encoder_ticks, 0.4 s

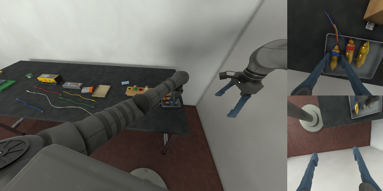R joints 128 46 -130 102 140 -89 149, 520 -281 245, 0 0 -100, 98 20 0, 124. L joints 63 -16 -36 32 61 -113 -4, 653 -46 22, 2 1 -100, 96 28 2, 32. Camera 97 24 628, 66 21 -72, 30 -95 0
3504,2568,568,3213,3636,1031,3744,124,2764,1863,1640,2417,2740,761,2000,32

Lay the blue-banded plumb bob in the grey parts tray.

3504,2568,568,3213,3636,1031,3744,124,2760,1871,1677,2501,2781,639,2073,32
